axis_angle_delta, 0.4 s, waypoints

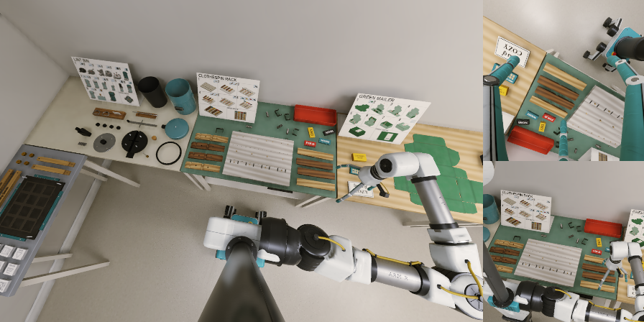R 322 -469 1121, 0 0 -100, 0 100 0, 175, tips 0 -96 200, 83 48 200, -83 48 200. Base. Camera 29 -17 1972, 36 8 -93, 18 -98 -1

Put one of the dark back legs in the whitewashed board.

position: 0.1 0.4 0.1; rotation: -0.76 0.64 0.13 0.2
base: 2.3 8.9 0.1
